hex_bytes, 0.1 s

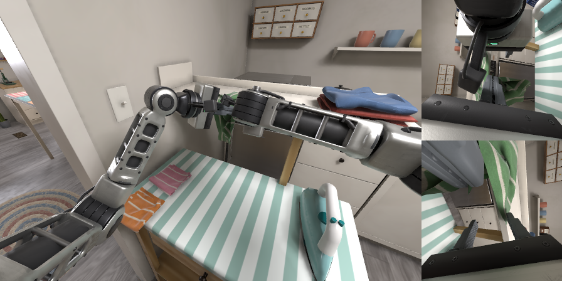R 164 202 467, 41 44 80, 21 -90 39, 64. L 57 170 451, 80 30 51, -25 95 -17, 2. Base. Head 12 32. Camera 1379, 0 52 85, 100 0 0

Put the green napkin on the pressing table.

8008008008008008006BE800800800800800800F70800800800800800
